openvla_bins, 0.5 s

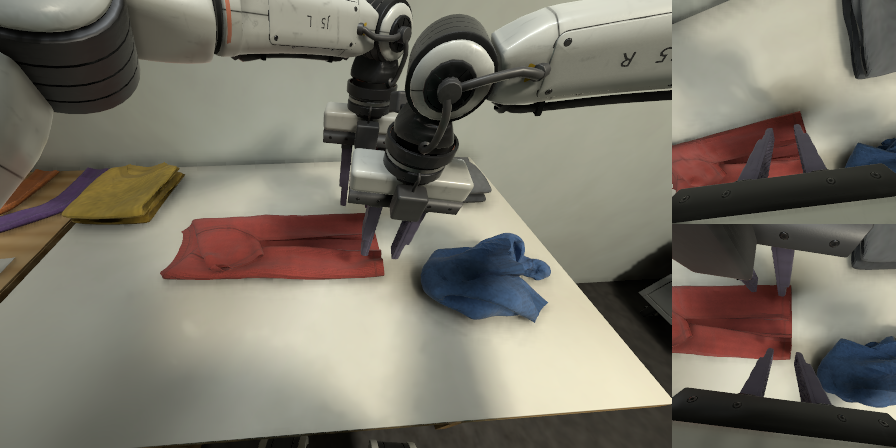R 72 38 398, -6 62 78, 99 11 -1, 38. L 39 -49 479, -6 73 68, 100 10 -2, 36. Base. Head 3 46. Camera 377, 0 -70 -72

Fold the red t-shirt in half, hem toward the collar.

126 138 140 129 110 110 75 143 139 142 128 107 112 72 128 128 128 128 128
